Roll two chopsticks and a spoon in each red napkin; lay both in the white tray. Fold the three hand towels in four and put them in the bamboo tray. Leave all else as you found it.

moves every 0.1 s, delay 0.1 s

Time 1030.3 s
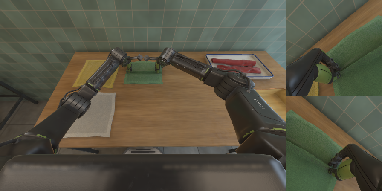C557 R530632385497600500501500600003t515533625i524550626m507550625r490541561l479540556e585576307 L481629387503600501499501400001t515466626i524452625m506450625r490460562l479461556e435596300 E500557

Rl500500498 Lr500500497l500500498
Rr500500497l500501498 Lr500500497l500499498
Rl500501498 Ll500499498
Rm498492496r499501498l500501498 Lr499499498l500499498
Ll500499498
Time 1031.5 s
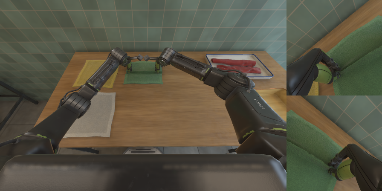C557 R530632385497600500501500600003t514532625i524550625m506550625r490543556l478542551e585576307 L481629387503600501499501400001t515466626i524452625m506450625r490458556l478458551e435596300 E500557

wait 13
R501500499 L499500498
R501497498 L499496499
R501494498 L499493499
R501490499 L499490499
R501487499 L499488498
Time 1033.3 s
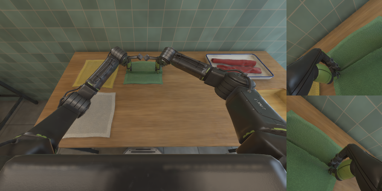C557 R530631384497600500501500600003t514532625i524550626m506550625r490543556l478542551e585575306 L481627386503600500499500400000t515466625i524451625m506450625r490458556l478458551e435596299 E500557

R501488498 L499488499
R500492499 L499492499
hold
hold
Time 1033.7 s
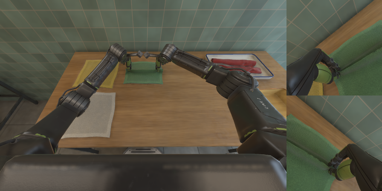C557 R530627385497600500501500600003t514532625i524550626m506550625r490543556l478542551e586574306 L481623386503600500499500400000t515466625i524451625m506450625r490458556l478458551e434595300 E500557

hold
R500492498 L500492499
R501485498 L500485499
R501481498 L500482499
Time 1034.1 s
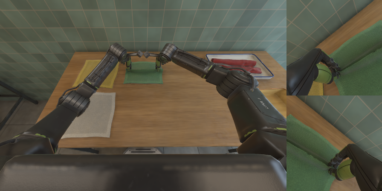C557 R530625384497600500501500600003t514532625i524550626m506550625r490543556l478542551e587572306 L481621386503600500499500400000t515466625i524451625m506450625r490458556l478458551e434594301 E500557

R500481498500499501500 L499482499
R501480498 L499481499
R501480498 L500479499
R500478497 L500478499
